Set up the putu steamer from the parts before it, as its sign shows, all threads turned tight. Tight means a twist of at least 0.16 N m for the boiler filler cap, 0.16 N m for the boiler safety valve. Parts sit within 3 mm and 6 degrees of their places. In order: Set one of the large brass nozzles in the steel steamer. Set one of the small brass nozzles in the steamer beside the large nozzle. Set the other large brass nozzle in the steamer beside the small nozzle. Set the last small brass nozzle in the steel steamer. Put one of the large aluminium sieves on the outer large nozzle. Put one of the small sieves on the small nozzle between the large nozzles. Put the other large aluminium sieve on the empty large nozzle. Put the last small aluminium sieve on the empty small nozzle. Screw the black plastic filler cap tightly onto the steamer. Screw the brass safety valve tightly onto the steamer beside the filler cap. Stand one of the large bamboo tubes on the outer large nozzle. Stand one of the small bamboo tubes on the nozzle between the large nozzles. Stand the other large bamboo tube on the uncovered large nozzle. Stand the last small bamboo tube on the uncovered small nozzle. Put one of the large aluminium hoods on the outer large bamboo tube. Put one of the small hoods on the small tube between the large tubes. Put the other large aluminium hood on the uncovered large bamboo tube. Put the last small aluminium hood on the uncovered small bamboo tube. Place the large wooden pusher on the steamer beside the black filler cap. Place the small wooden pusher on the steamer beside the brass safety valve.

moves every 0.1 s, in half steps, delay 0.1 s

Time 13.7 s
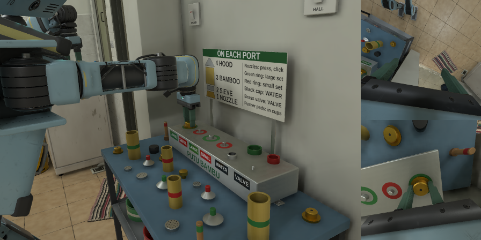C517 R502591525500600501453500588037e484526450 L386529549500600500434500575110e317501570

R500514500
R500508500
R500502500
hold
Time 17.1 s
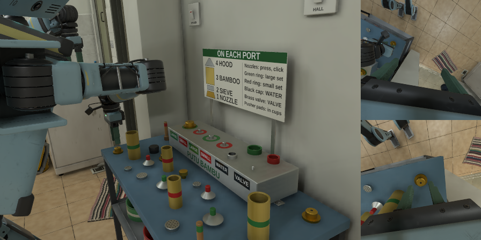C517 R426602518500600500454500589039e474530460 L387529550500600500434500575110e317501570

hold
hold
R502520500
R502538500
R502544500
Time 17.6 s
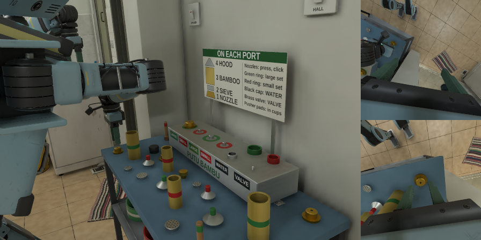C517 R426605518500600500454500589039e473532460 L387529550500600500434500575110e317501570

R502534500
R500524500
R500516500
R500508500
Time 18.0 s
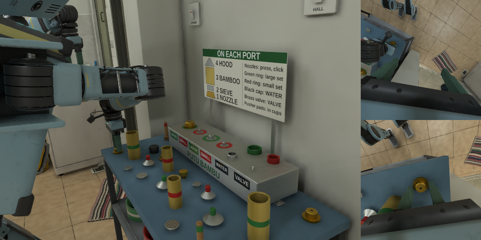C517 R426611518500600500454500589039e473535460 L387529550500600500434500575110e317501570

hold
hold
R500500500500500500461
hold
hold
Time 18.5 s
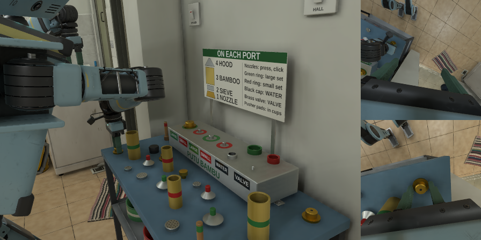C517 R426612518500600500454500589039e473535460 L387529550500600500434500575110e317501570

hold
hold
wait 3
R500484500
R500462500e506472502
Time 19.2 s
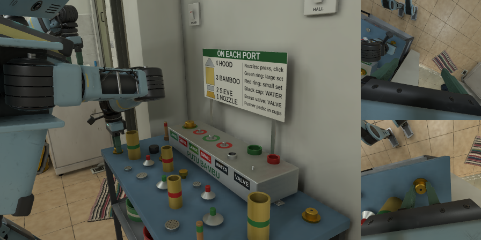C517 R426612518500600500454500589027e473535460 L387529550500600500434500575110e317501570

R504430500
R512406498
R534392495
R558398493
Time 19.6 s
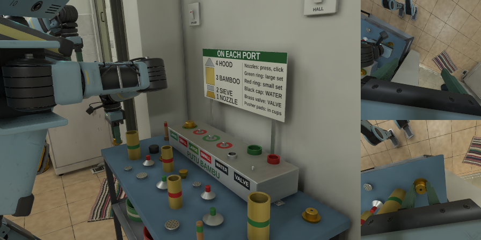C517 R428596518500600500454500589027e477524458 L387529550500600500434500575110e317501570

R586420488
R608446485
R622472483
R626488483
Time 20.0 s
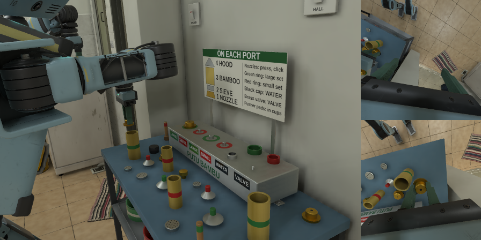C517 R448580515500600500454500589027e487517447 L387529550500600500434500575110e317501570

R626496481
R626496483
R626496483
R626496483
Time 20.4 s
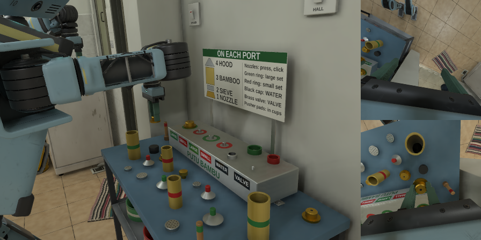C517 R475579512500600500454500589027e494517436 L387529550500600500434500575110e317501570

R626498481
R622502483e510498482
R608508485
R586514488500500500500
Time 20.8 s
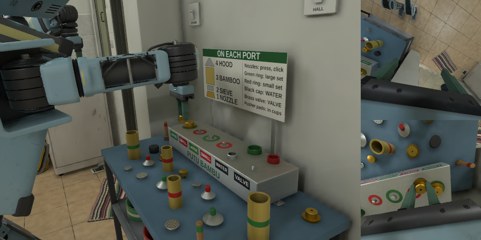C517 R502579508500600500454500589027e497518431 L387529550500600500434500575110e317501570

R548524493
R518526498
R502516500
R498506500
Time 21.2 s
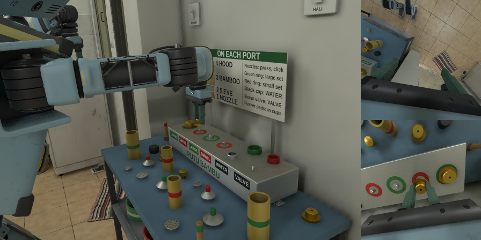C517 R511584507500600500454500589027e497521431 L387529550500600500434500575110e317501570

hold
hold
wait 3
R500510500
R500520500
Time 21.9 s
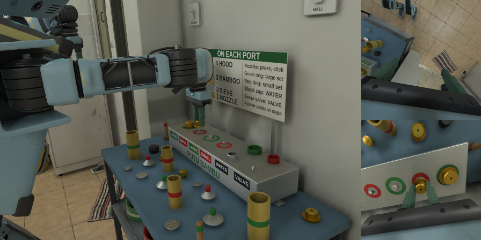C517 R511585507500600500454500589027e497521431 L387529550500600500434500575110e317501570

R500524500
R500522500
R500522500
R500522500500500500500
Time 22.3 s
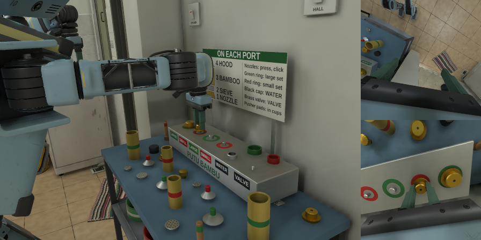C517 R511589507500600500454500589027e496523432 L387529550500600500434500575110e317501570

R500528500
R500536500
R500540500
R500544500
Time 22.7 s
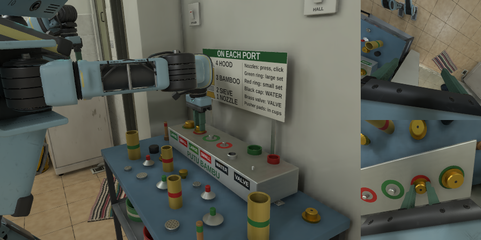C517 R511590507501600500454500589027e496524432 L386529550500600500434500575110e317501570

R500548500
hold
R500540500
R500536500
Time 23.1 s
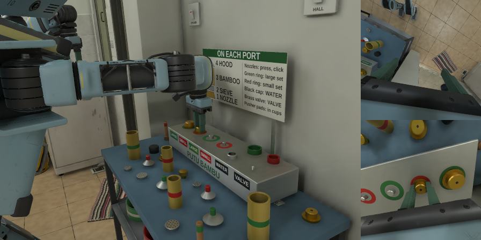C517 R511591507500600501454500589027e496524432 L386529549500600500434500575110e317501570

R500526500
R500516500
R500508500
R500504500
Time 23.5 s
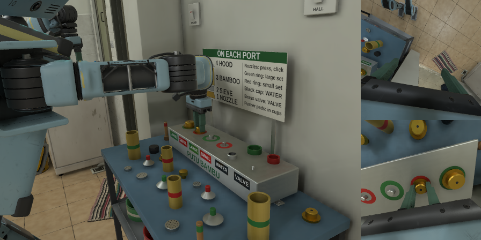C517 R511591507500600500454500589027e496524432 L386530550500600500434500575110e317501570

R500502502
hold
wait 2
R500498500
R500494500
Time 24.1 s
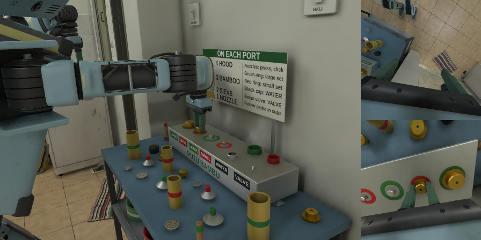C517 R511591507500600500454500589027e496524432 L387529550500600500434500575110e317501570

hold
hold
R500494502498500500514
hold
hold
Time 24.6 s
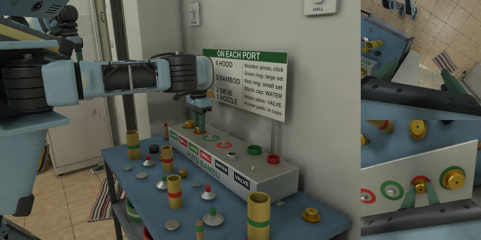C517 R511591507500600500454500589034e496524432 L387529550500600500434500575110e317501570

hold
R500502498
R500490498
R494474498
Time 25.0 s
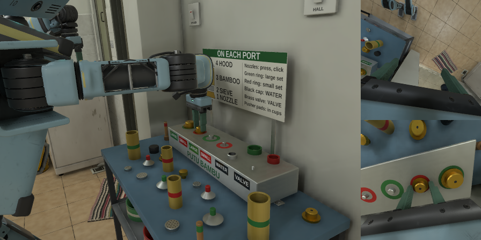C517 R511590507500600499454500589041e496523432 L387529550500600500434500575110e317501570

R476466493500504500500
R452468483500510500508
R425488476500518500500
R405512470500522500500
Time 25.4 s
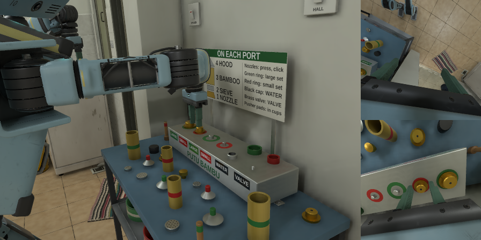C517 R504583505500600500459500591049e498520427 L387529550500600500434500575110e317501570

R395536467500522500500e507506478
R399548469500522500500e504512486
R419560474500518500500e500524498
R444570481500512500500
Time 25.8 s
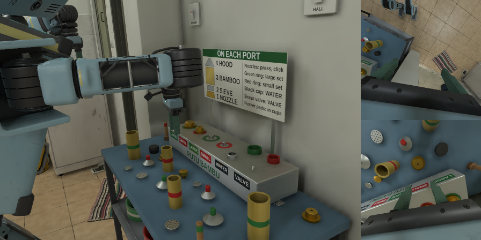C517 R482591498501600500474500596049e499523424 L387529550500600500434500575110e317501570

R470558491500508502500
R490538498
R498518500500500500500
R500506500
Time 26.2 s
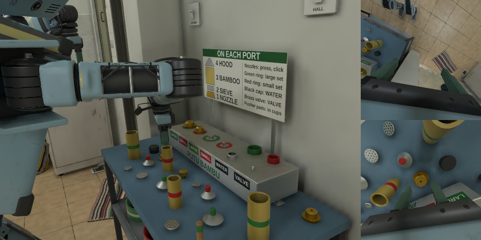C517 R477601496500600500479500598049e499527424 L387529550500600500434500575110e317501570

hold
hold
hold
R500520500
R500538500
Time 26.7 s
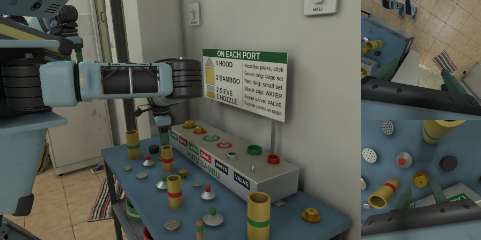C517 R477602496500600500478500598049e499528425 L387529550500600500434500575110e317501570

R500544498
R500536500
R500526500
R500514500
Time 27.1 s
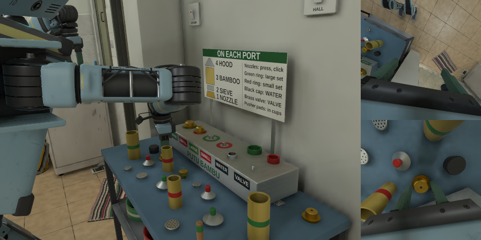C517 R476610496500600500478500598049e498532425 L387529550500600500434500575110e317501570

R500506500
hold
hold
R500500500500500500460
R500500500500500500460
R500500500500500500460
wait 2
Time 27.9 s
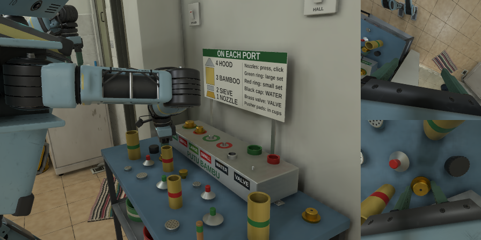C517 R477612496500600500478500598049e498533425 L387529550500600500434500575110e317501570

hold
R500500500500500500460
hold
hold
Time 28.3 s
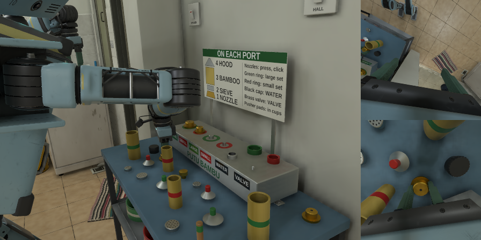C517 R477612496500600500478500598037e498533425 L387529550500600500434500575110e317501570

hold
R500486500
R502466500
R508432500
R518406498500496502500
R542396493500492502500
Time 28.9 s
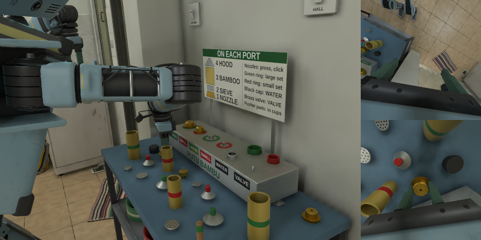C517 R478602496500600500478500597037e499527423 L387529550500600500434500575110e317501570

R566404488500488500500e511446472
R590424486500486500500e511456466
R606446483500482500500e509474468
R616468481498480500500e505490476
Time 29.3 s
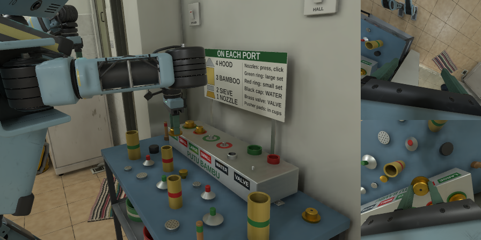C517 R493584493500600500468500595037e502518416 L387530550500600500434500575110e317501570

R618478481500480500500e504496486
R602494483500482500500e502502496
R576508486500486498500e500504498
R542516493500492498500
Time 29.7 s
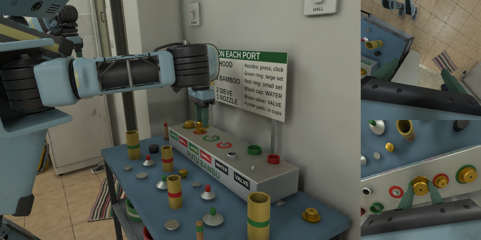C517 R517581490499600500456500590037e502518414 L387530550500600500434500575110e317501570

R516524498
R502518502
hold
hold
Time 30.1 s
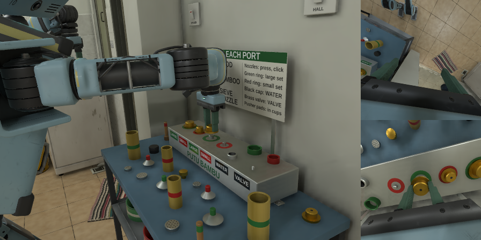C517 R520585489500600500454500589037e502519415 L387529550500600500434500575110e317501570

hold
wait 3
R498510498
R498520498
R498524498
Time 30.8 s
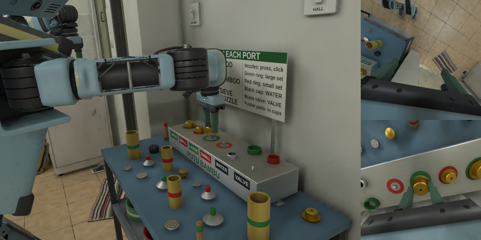C517 R520587489500600500454500589037e502521415 L387529550500600500434500575110e317501570

R500522500
R500520500
R500522500
R498528500
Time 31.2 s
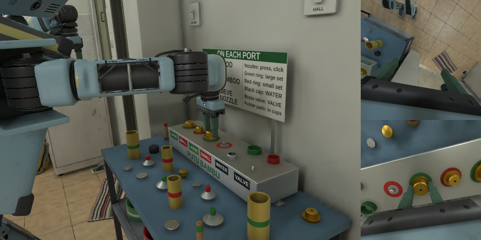C517 R520590489500600500454500589037e502522415 L386529550500600500434500575110e317501570

R500532500
R500540500
R500544500
R500540500
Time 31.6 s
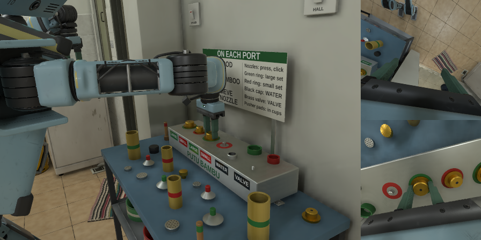C517 R520591489500600500454500589037e502523415 L386529550500600500434500575110e317501570

R500542500
R500540500
R500534500
R500524500
R500514500
